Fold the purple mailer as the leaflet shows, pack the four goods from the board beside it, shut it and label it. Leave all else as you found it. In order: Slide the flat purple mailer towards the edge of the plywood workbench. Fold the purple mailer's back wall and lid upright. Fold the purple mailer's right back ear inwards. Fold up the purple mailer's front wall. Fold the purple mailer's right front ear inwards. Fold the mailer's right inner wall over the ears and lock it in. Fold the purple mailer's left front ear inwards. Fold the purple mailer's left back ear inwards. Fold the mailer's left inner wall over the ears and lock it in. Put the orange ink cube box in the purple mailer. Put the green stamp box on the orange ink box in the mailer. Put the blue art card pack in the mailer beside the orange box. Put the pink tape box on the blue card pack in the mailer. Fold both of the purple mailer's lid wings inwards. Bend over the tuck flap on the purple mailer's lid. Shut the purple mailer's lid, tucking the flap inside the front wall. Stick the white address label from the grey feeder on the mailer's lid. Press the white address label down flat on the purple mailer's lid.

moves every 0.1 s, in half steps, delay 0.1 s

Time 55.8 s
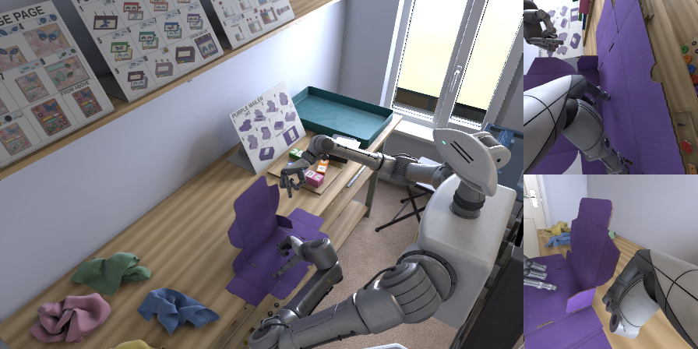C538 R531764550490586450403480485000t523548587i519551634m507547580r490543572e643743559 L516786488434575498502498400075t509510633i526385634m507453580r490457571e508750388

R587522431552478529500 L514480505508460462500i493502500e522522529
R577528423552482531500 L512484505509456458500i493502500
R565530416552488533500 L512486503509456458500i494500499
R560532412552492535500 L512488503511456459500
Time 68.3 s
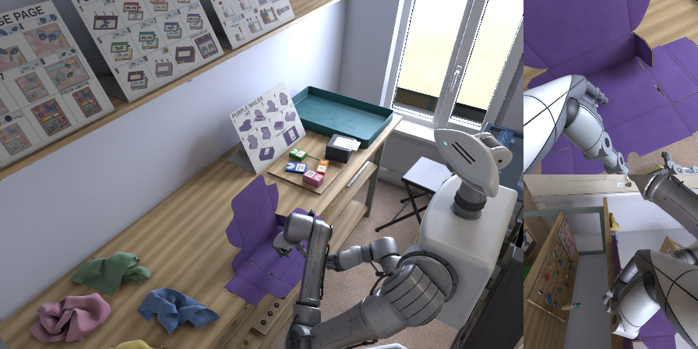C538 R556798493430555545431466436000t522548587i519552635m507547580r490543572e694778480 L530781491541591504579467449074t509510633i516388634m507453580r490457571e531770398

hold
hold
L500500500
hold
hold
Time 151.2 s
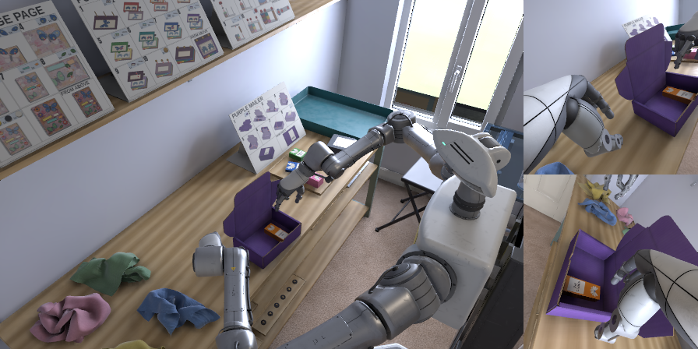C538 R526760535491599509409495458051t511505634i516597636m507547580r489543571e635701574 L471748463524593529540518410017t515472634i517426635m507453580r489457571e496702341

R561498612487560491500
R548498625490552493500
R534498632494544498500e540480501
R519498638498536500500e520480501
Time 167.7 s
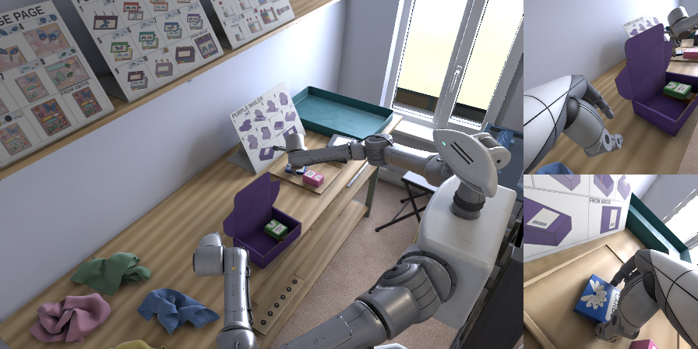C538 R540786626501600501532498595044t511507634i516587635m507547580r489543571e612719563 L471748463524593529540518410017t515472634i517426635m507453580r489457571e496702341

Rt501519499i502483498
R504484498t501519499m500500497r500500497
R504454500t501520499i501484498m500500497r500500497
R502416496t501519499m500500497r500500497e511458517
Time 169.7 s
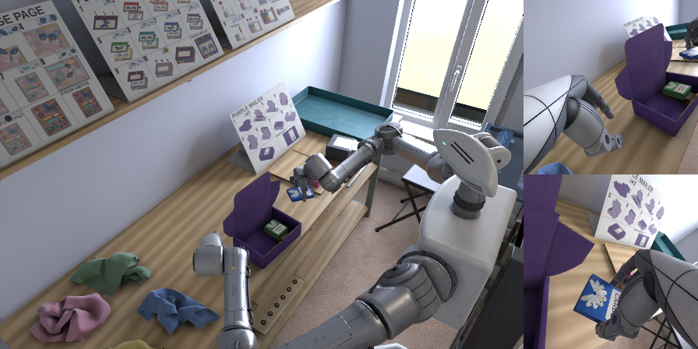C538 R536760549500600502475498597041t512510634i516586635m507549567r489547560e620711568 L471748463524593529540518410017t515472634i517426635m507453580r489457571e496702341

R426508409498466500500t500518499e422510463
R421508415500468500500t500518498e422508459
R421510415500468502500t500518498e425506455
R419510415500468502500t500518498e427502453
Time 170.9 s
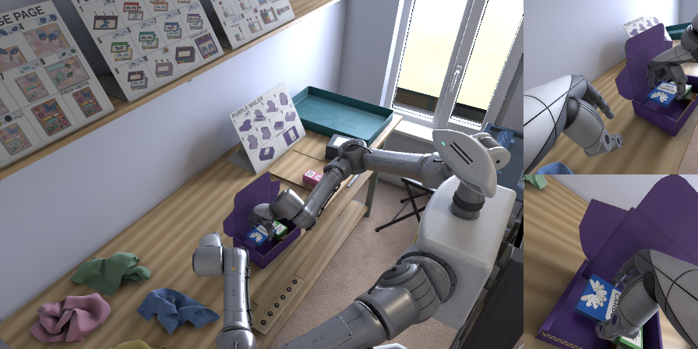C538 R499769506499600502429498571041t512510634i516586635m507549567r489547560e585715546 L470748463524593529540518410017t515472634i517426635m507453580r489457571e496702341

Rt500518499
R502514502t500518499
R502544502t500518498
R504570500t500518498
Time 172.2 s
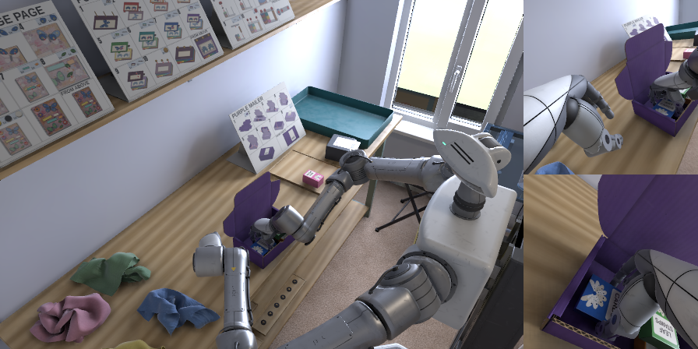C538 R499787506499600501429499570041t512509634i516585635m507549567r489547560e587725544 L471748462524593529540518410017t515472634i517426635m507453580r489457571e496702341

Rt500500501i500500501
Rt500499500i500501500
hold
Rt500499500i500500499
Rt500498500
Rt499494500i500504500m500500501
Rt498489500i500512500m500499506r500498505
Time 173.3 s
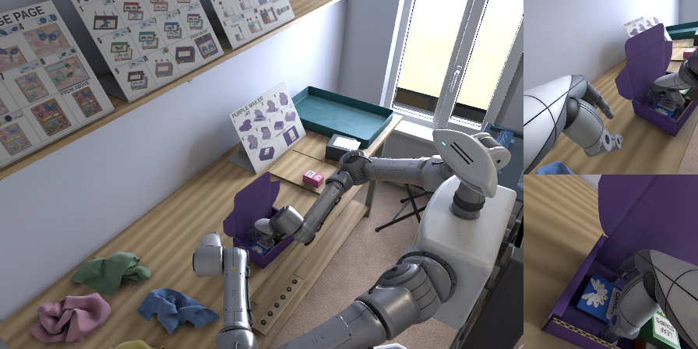C538 R499788506499600501429498570065t509493633i516602635m507546577r489545566e588725544 L470748463524593529540518410017t515472634i517426635m507453580r489457571e496702341

Rt501504500m500501503r500499504
Rt501505500
Rt501506500
Rt501506500
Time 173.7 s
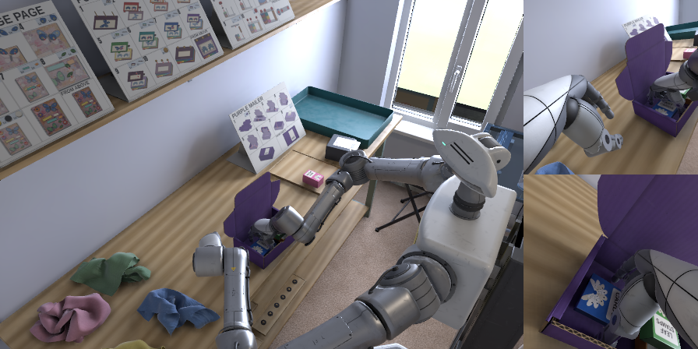C538 R499787506499600501429498570064t510495633i516602635m507547580r489544571e587725543 L471748462524593529540518410017t515472634i517426635m507453580r489457571e496702341

Rt500508502i500493501m500500499r500500499
Rt500514502i500487501m500500496r500500497
R502498502t501503501i500501500m499500500r499500500
R502496502t500502499i500507499r500500501
R502474502t500499499m500500502
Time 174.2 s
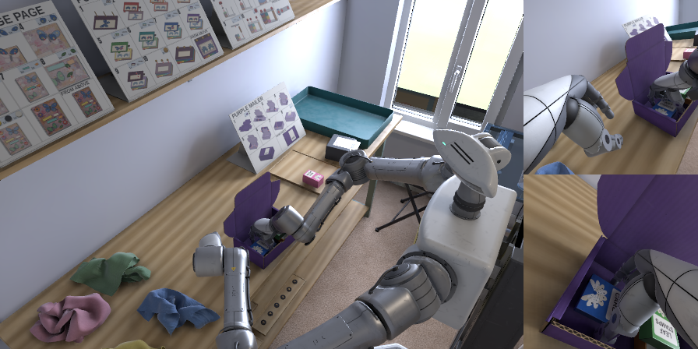C538 R499787506499600501429499570052t511502635i516594636m507547578r489544570e587725544 L471748462524593529540518410017t515472634i517426635m507453580r489457571e496702341

R502434500t500499499
R504400500i500501500e487446515
R506386500t500499500i500499500e485436517
R523398519i500499500e506442530
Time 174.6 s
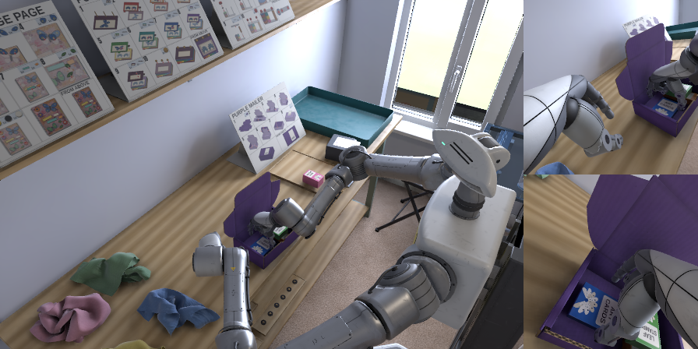C538 R499776506498600501429498570058t511501633i516602635m507547580r489544571e587719546 L470748463524593529540518410017t515472634i517426635m507453580r489457571e496702341

R553428549e543460551
R579458581500498498500e578472569
R596482596e605482577
R600492599498498498500e616484572
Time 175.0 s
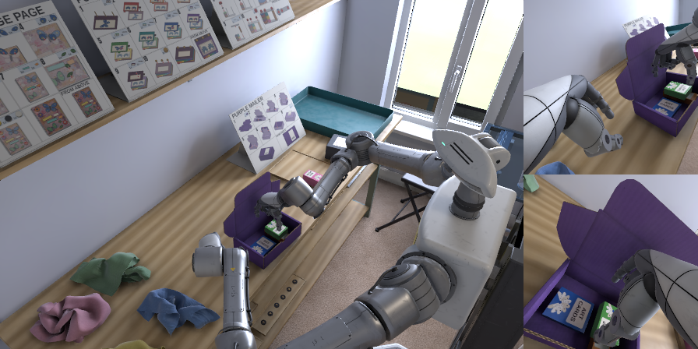C538 R507761515498600501429498570058t510500634i516601635m507547580r489544571e595710556 L470748462524592529540518410017t515472634i517426635m507453580r489457571e496702341

R600496599498498498500e622480564
R598498598498498496500e625478554
R594496604e627470546
R587496610500498498500e626464536
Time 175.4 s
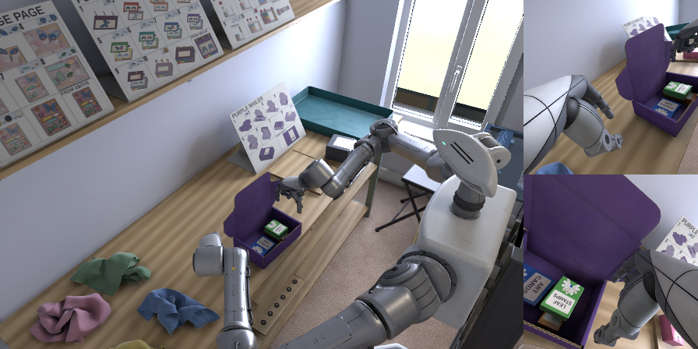C538 R527760535499600501427499569058t510500634i516601635m507547580r489544571e620706569 L471748463524593529540518410017t515472634i517426635m507453580r489457571e496702341

R579494615500496500500e623460526
R566492620e607460515
R556490626500498500500e592458508
R548490627500498500500e576460503
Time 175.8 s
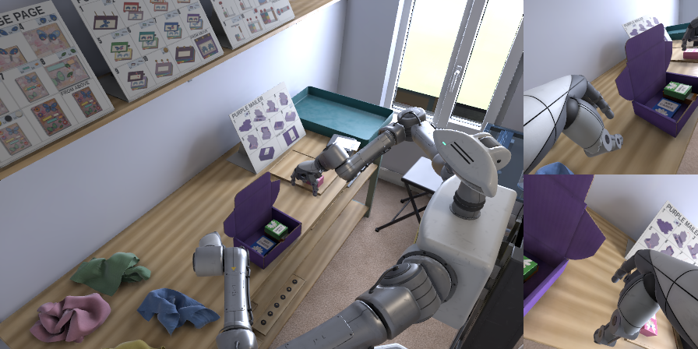C538 R543759559499600500426499567058t510500634i516601635m507547580r489544571e645698575 L471748463524593529540518410017t515472634i517426635m507453580r489457571e496702341

R544488629e568464498
R544492629502498502500e554468497
R544500625502498502500
R536524602
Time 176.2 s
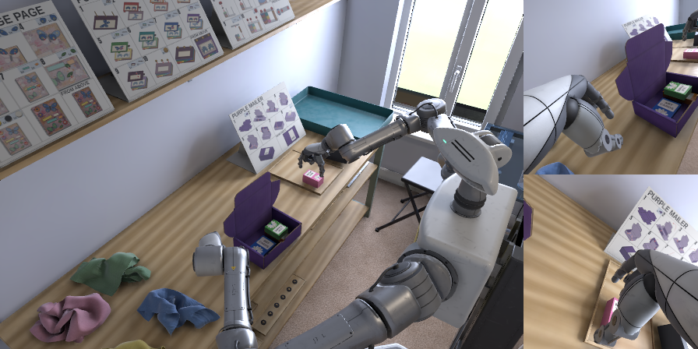C538 R552757585500600500425499566058t510500634i516601635m507547580r489544571e660690575 L470748463524593529540518410017t515472634i517426635m507453580r489457571e496701341

R523550572
R514560537502500500500
R507536512
hold
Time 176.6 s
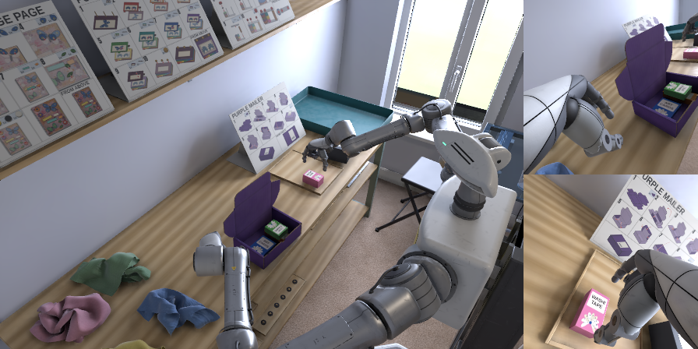C538 R557765601499600500424499565058t510500634i516601635m507547580r489544571e663692575 L471748463524593529540518410017t515472634i517426635m507453580r489457571e496702341

hold
hold
hold
R500524498500502500500t500499500i500501500
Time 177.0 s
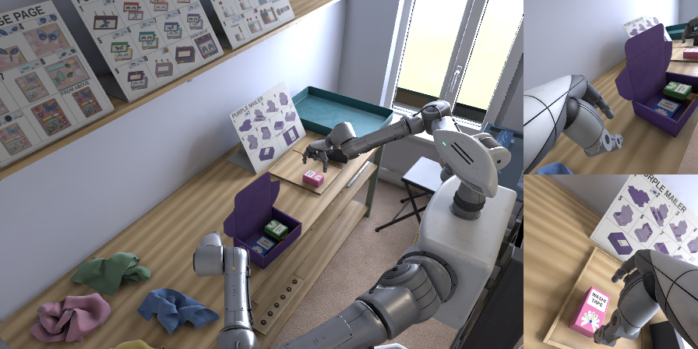C538 R557767602499600501424499565058t510500634i516601635m507547580r489544571e663693575 L471748463524593529540518410017t515472634i517426635m507453580r489457571e496702341

R502548496500504500500t499495500i500505500
R502558496t499493500i500507500
R502550496t499495500
R502540498
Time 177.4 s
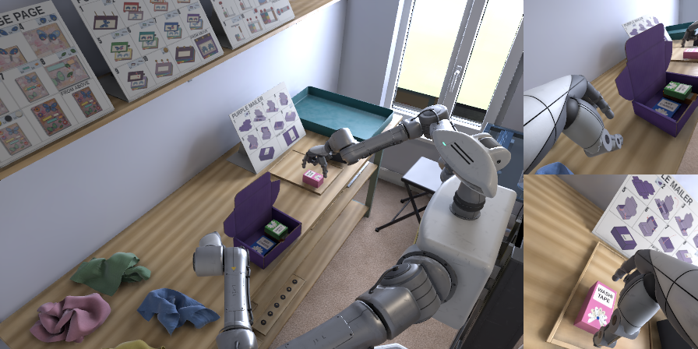C538 R557775601499600501425499567065t510495634i516607635m507547580r489544571e662698575 L471748463524593529540518410017t515472634i517426635m507453580r489457571e496702341

R502530498
R502516498
hold
hold
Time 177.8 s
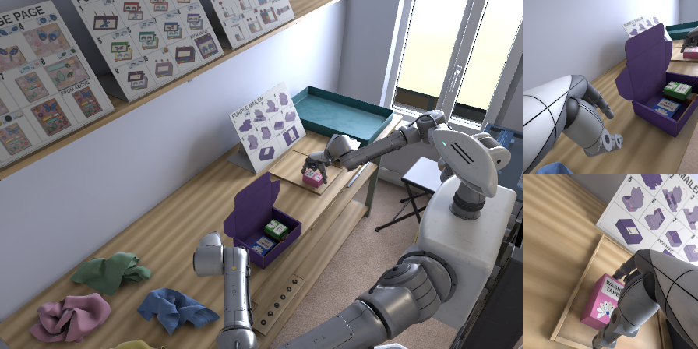C538 R557781601499600501426499567068t509493634i516609635m507547580r489544571e661703574 L471748463524593529540518410017t515472634i517426635m507453580r489457571e496702341

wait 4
R502496500
hold
hold
hold
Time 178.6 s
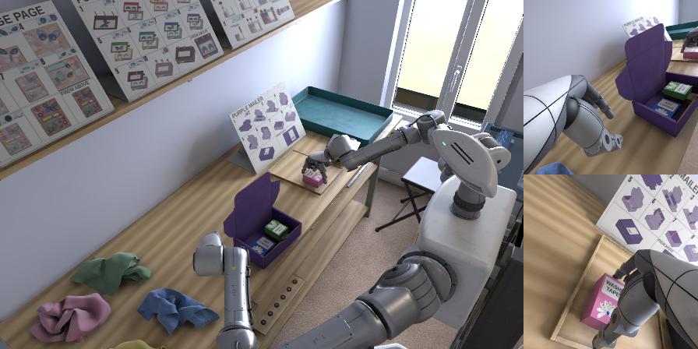C538 R557781601499600501426499567068t509493634i516609635m507547580r489544571e662702574 L471748463524593529540518410017t515472634i517426635m507453580r489457571e496702341

Rt501504500i500497500
Rt501505500i500496500
Rt501505500i500496500
Rt501505500i500496500
Rt501505500i500496500
Rt501505500i500496500
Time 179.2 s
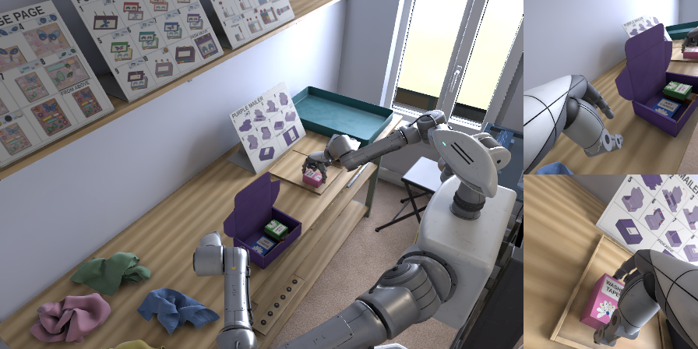C538 R557781601499600501426499567054t511503634i516600636m507547580r489544571e662702574 L471748463524593529540518410017t515472634i517426635m507453580r489457571e496702341

Rt501505500i500496500
Rt501505500i500496500
Rt500501500i500501500
Rt500506500i500495500r500500499
Rt500513500i500487501m500500497r500500497
Rt501518499i501481500
R500482498t500518499m500500497r500500497
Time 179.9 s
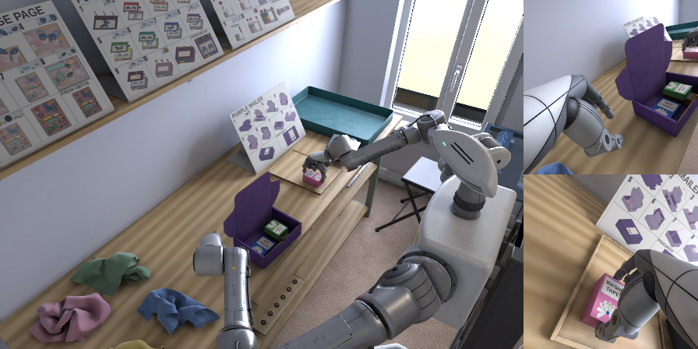C538 R557781601499600501425499567049t511507634i516597636m507547577r489544569e662702574 L471748463524593529540518410017t515472634i517426635m507453580r489457571e496702341

R500454498t501519499i501482500m500500497r500500497e498470504
R500420496t501519499m500500497r500500497e506448504
R500394494t501518499m500500497r500500497e506436504
R494396472500502500500t501518499m500500497r500501497
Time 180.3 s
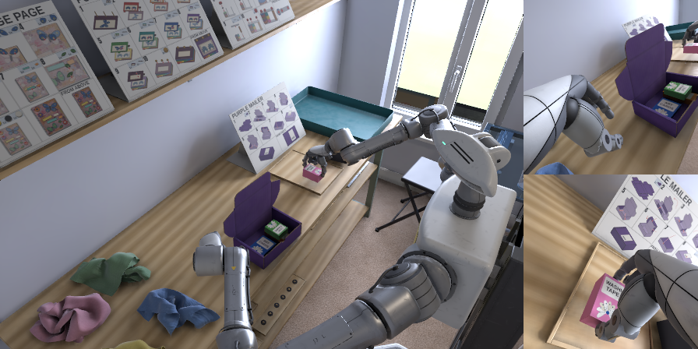C538 R557771601499600501426498567049t511507634i516597636m507547574r490544565e662697575 L471748463524593529540518410017t515472634i517426635m507453580r489457571e496702341

R482420437t501518499m500500497r500501497
R470458404t501518499m500500497r500501497
R463484389498500498500t501518499m500500497
R461502383498502498500t500518499m500501497r499501498
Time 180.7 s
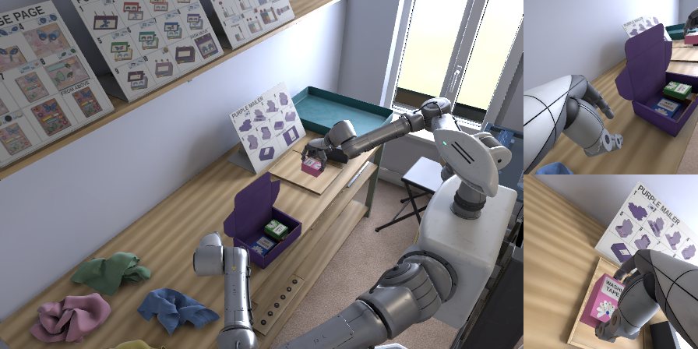C538 R552757585499600501426498568049t511507634i516597636m507548570r489545561e660691575 L471748463524593529540518410017t515472634i517426635m507453580r489457571e496702341

R462506381t500518499r499502499e434528504
R462506381t500518499
R461506385498500498500t500519499
R455506389498502498500t500518499
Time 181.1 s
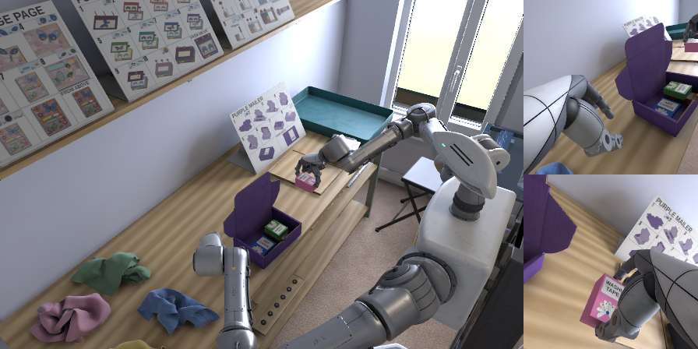C538 R544758561499600501427499568049t511507634i516597636m507548568r488547560e647697576 L471748463524593529540518410017t515472634i517426635m507453580r489457571e496702341

R449506395t500518499
R440502402t500518499e395532479
R434502408500500500500t500518499e393526473
R430500411t500518499e390526465
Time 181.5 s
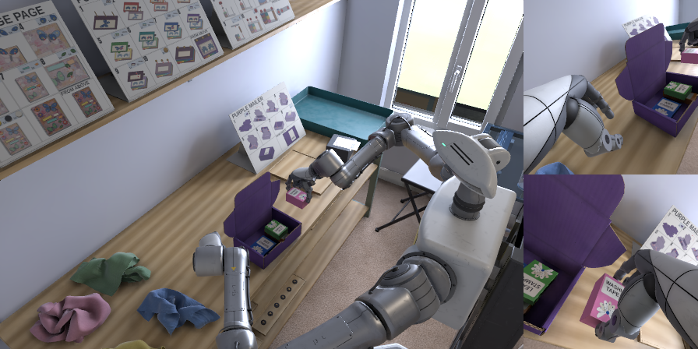C538 R533759543500600500428500569049t511507634i516597636m507548568r488547560e631703573 L471748463524593529540518410017t515472634i517426635m507453580r489457571e496702341

R427502415500502500500t500518499e390524459
R423498419t500518499e393518453
R423498419t500518499e397514447
R425498419502500502500t500518499e402512442
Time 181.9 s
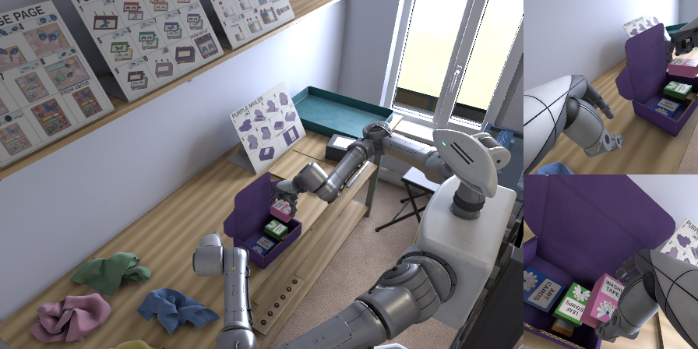C538 R516760524500600500428500570049t511507634i516597636m507548568r488547560e604708562 L470748463524593529540518410017t515472634i517426635m507453580r489457571e496702341

R425498419t500518499e406512436
R431506425500502502500t500518499e416514435
R442518438500502502500t500518499e434514442
R461524457t500518499
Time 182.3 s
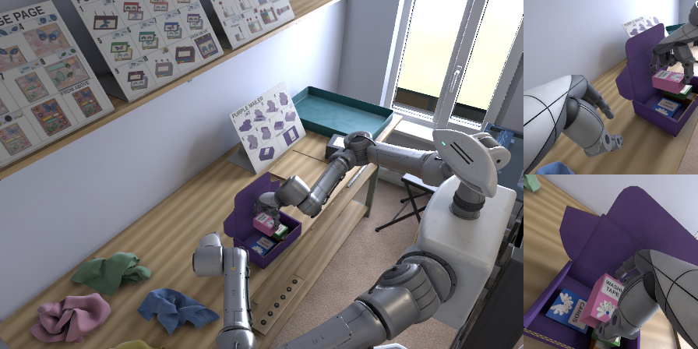C538 R501762508500600501429499571049t511507634i516597636m507548568r488547560e587711549 L470748462524593529540518410017t515472634i517426635m507453580r489457571e496702341

R483512481t500518499
Rt500518499
Rt500518499
R504498502500500502500t500518499
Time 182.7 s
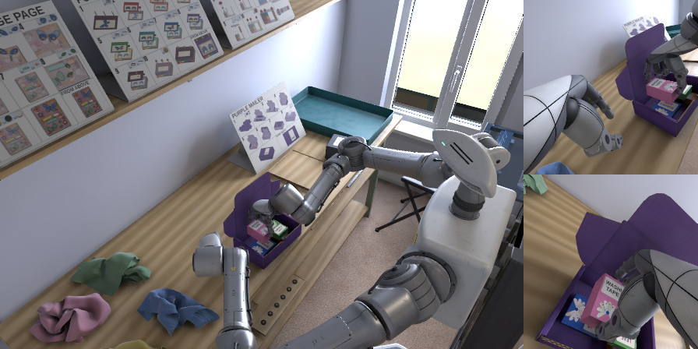C538 R499764506499600501429499571049t511507634i516597636m507548568r488547560e584712547 L471748463524593529540518410017t515472634i517426635m507453580r489457571e496702341

Rt500518499
Rt500518499
Rt500518499
Rt500518499
R506498502t500518499
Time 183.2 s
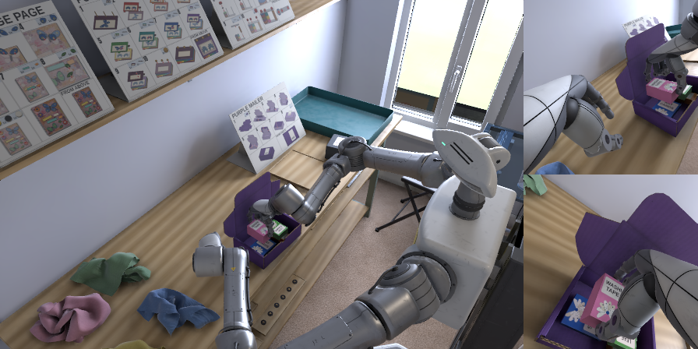C538 R498764506499600501429498571049t511507634i516597636m507548568r488547560e585712547 L470748462524593529540518410017t515472634i517426635m507453580r489457571e496702341

Rt500518499
Rt500518499
Rt500518499
Rt500518499
R502502500t500518499
R502526500t500518499
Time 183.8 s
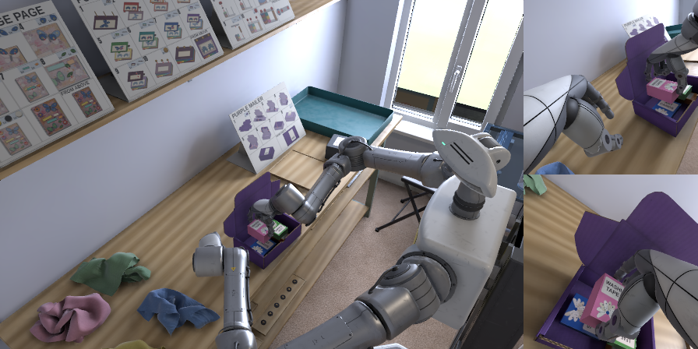C538 R499764506499600501429498571049t511507634i516597636m507548568r488547560e585712547 L470748462524593529540518410017t515472634i517426635m507453580r489457571e496702341

R504550500t500518499
R504560500t499518499
R504556500t499518499
R504542500t499518499e503520492
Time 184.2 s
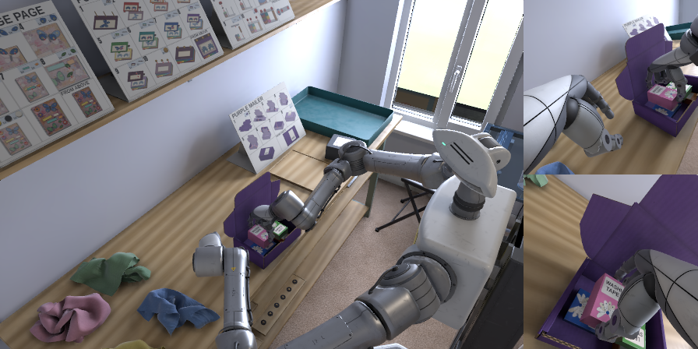C538 R499772506499600501429499571049t511507634i516597636m507548568r488547560e586717546 L470748463524593529540518410017t515472634i517426635m507453580r489457571e496702341

R504528500t499519499
Rt499519499
R502504500t499518499
Rt499518499i501482500
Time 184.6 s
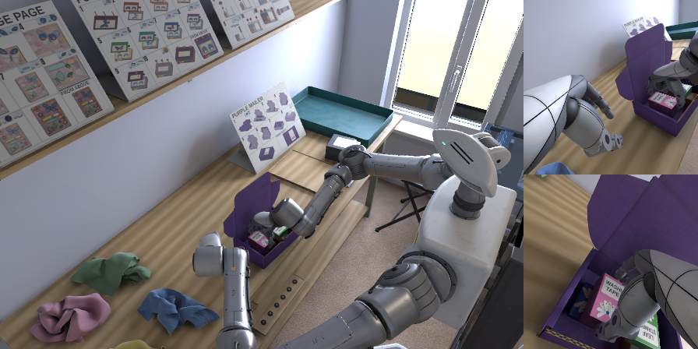C538 R499779506499600501429498571049t512507634i516597636m507548568r488547560e586720545 L470748462524593529540518410017t515472634i517426635m507453580r489457571e496702341

Rt499518499
Rt500514500i501486500
Rt500505500i500495500
Rt500499500i499500500
Ri500501500
hold
Rt500499500i500501500
Rt500497500i500502500
Rt499492500i500507500m500499504r500499503
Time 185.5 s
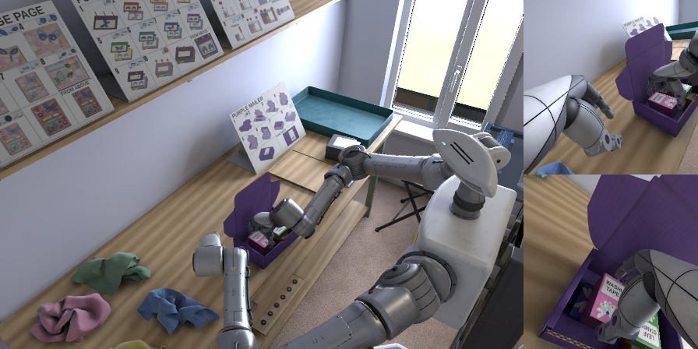C538 R499779506499600501429498571053t511505634i516600635m507548568r488547560e586720545 L470748463524593529540518410017t515472634i517426635m507453580r489457571e496702341

Rt499492500i500507500m500499507r501497507
Rt499495500i500503500m500498508r501497507
Rt500499500i500499500m500500506r500498506
R504494500m500500505r500500504
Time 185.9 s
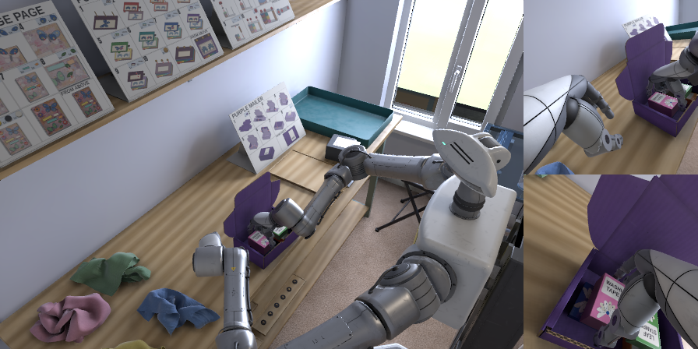C538 R499779506499600501429498571064t510497634i516607635m507547575r489544566e586720545 L470748463524593529540518410017t515472634i517426635m507453580r489457571e496702341

R504486500r500500503
R502452500m500500502
R506420504
R523408521e508446531
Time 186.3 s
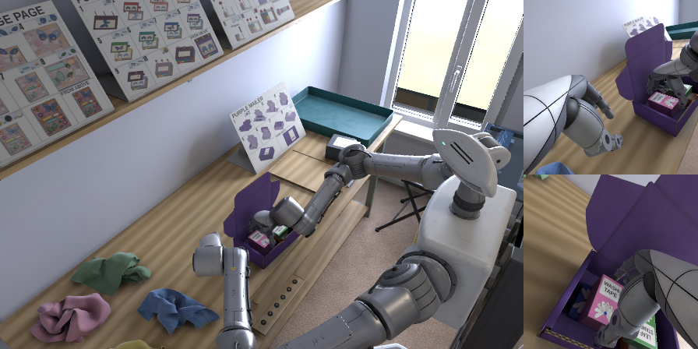C538 R499775506499600501429499571063t510497634i516605636m507547580r489544571e586719545 L470748463524593529540518410017t515472634i517426635m507453580r489457571e496702341

R545420545
R570446571
R581472581
R560492558
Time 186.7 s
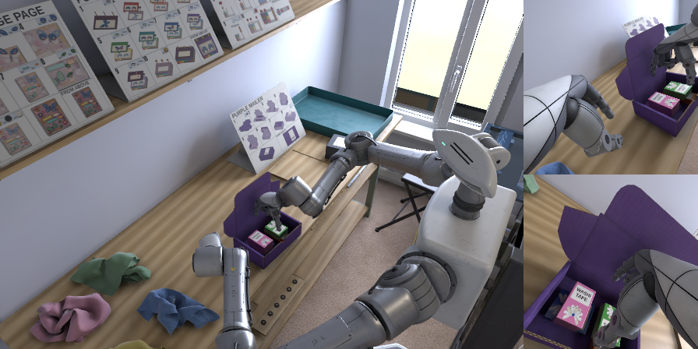C538 R506760514498600501429498571063t510497634i516605635m507547580r489544571e593710555 L470748462524592529540518410017t515472634i517426635m507453580r489457571e496702341

R527498524
hold
R500498498500500498500
R502498500
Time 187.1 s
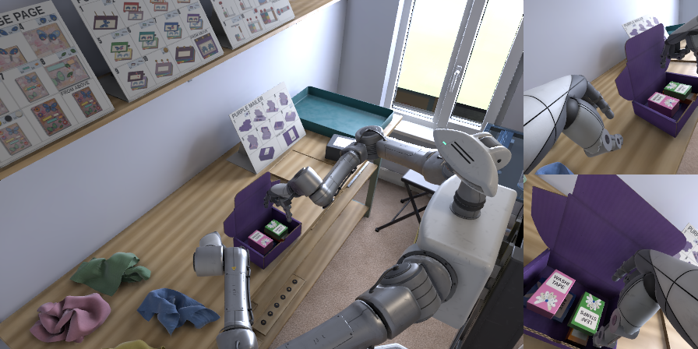C538 R514759521499600501429498571063t510497634i516605635m507547580r489544571e601709560 L471748463524593529540518410017t515472634i517426635m507453580r489457571e496702341

hold
hold
hold
R540494539t501504500i500497500e542486527
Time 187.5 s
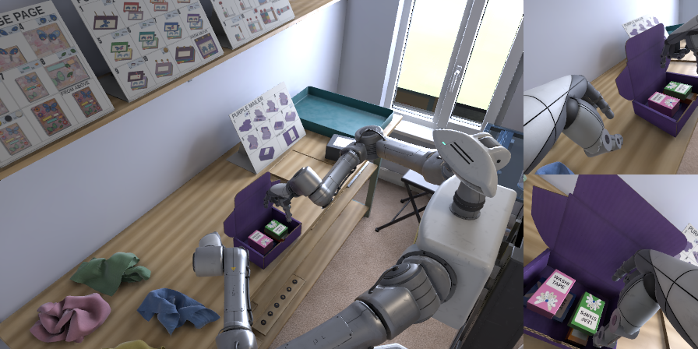C538 R514759521499600501429499571063t510497634i516605635m507547580r489544571e601709560 L471748463524593529540518410017t515472634i517426635m507453580r489457571e496702341

R575490575t501507500i500493500e589476550
R598486598498500500500t502509500i500491500
R596486598496502504500t502510500i500490500 L504496506500496498500
R578486597487508517500t502510500i500490500 L493502518509482487500
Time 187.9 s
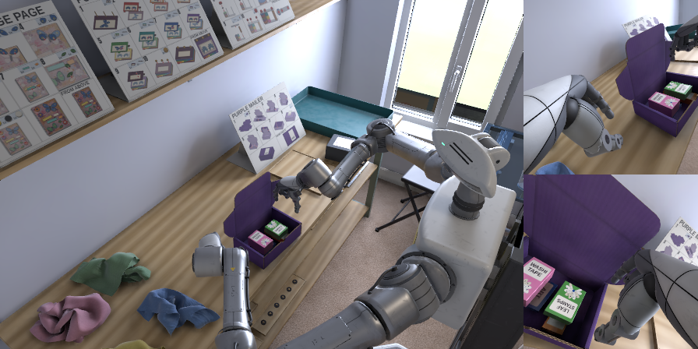C538 R525757533499600501429499571052t511504634i517598636m507547580r489544571e617705569 L470748463524593529540518410017t515472634i517426635m507453580r489457571e496702341

R556486594478516533500t502511500i500489500e649494528 L482506531520466475500
R531486580471520544500t502511500i500489500 L475508541524456469500
R510488561469522550500t502509501i500489500 L477508543526454468500
R495492548467522552500t501508501i499490500 L477508543526454468500
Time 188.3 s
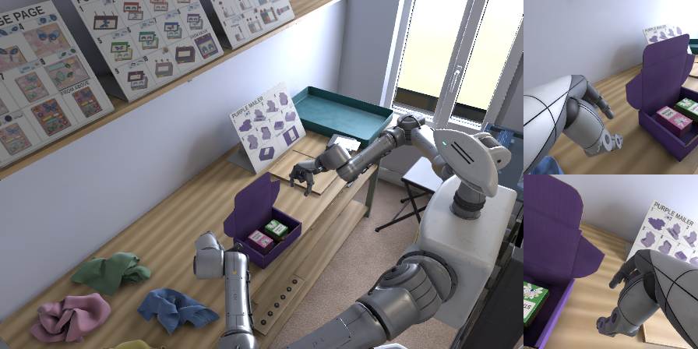C538 R536754551479597488436496577032t513517634i517584636m507547580r489544571e645704574 L467749469530585544560519422017t515472634i517426635m507453580r489457571e497710343

R487496541467524552500t501507500i500495500 L479508543526454468500
R486496537467524552500t500500499i500495499 L479508545526454468500
R484496533466524554500t501513497i502483496m500500498r500500498e542586469 L481510545526454468500
R482498533466524554500t500502500i500499500m500500501r500500501 L481510545526452468500
